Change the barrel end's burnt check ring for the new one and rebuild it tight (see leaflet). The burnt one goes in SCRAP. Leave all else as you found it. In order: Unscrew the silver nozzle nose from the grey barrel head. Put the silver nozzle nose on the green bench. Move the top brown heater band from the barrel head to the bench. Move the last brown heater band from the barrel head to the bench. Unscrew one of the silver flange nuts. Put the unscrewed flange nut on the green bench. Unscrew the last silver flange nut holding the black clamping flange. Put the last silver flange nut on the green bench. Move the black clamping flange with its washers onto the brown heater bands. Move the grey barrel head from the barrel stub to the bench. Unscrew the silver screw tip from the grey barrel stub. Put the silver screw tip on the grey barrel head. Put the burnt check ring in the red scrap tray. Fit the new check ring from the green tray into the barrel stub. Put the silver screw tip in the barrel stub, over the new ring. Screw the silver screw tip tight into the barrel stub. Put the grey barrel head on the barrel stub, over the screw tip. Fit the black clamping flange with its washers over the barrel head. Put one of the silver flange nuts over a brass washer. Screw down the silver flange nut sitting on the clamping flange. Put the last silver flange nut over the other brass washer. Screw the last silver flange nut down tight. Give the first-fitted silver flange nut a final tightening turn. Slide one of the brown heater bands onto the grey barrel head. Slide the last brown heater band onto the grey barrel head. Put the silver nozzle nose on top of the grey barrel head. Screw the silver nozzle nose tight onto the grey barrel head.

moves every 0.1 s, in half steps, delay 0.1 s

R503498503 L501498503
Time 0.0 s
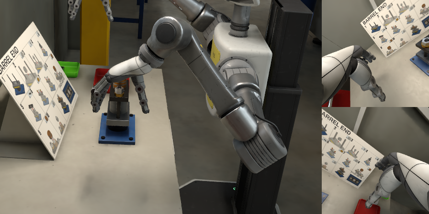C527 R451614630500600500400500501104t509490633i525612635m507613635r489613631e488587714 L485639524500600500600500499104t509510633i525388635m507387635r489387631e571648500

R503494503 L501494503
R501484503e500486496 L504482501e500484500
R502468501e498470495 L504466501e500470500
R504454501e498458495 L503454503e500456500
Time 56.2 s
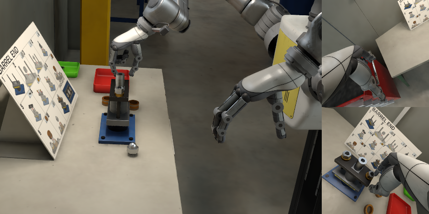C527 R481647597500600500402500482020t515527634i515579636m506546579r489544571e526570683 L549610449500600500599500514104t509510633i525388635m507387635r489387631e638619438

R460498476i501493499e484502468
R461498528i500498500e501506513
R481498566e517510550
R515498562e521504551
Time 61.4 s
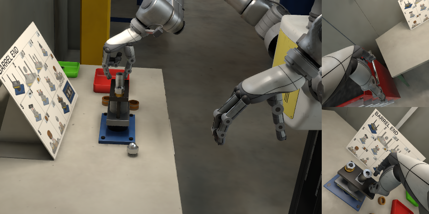C527 R475647594500600500402500482023t514521635i516574635m507547580r489544571e527570684 L549611448500600500599500514104t509510633i525388635m507387635r489387631e638619438

R541498533t501507499e516498530
R537498510t500502500
hold
hold
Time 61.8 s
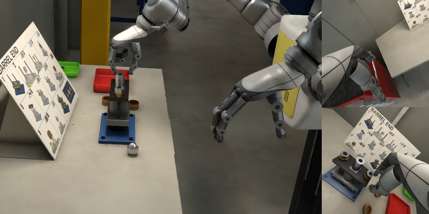C527 R481646600500600500402500482017t515528634i516574635m507547580r489544571e529570689 L549611449500600500599500514104t509510633i525388635m507387635r489387631e638619438

hold
R508500469
R511498440
R486498443i501499500
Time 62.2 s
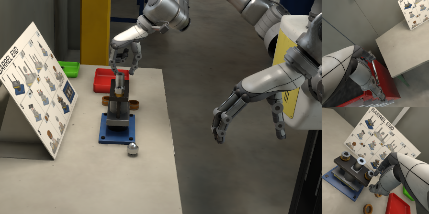C527 R481646597500600500402500482019t515527634i515579636m507547580r489544571e527570683 L549610449500600500599500514104t509510633i525388635m507387635r489387631e638619438

R461498474i501494500e484504468
R462498526i500498500e502504511
R481498566
R516500564
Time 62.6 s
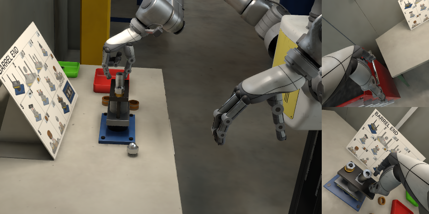C527 R475646594500600500402500482023t514521635i516574636m507547580r489544571e527570684 L549611448500600500599500514104t509510633i525388635m507387635r489387631e638619438

R542500531t501507499
R544498476t500502500
R524496443t501502500i500498500e482488448
R497498464t501505500i501498500
